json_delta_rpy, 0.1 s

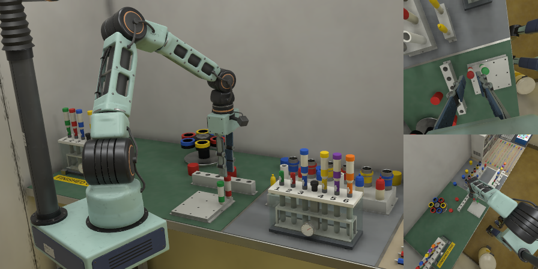R 506 114 980, -1 0 -100, -96 -28 1, 32. Base. Camera -589 -1055 1640, 62 72 -32, 74 -67 -7

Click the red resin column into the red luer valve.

{"arm": {"position": {"x": 0.0, "y": 0.1, "z": -2.1}}}
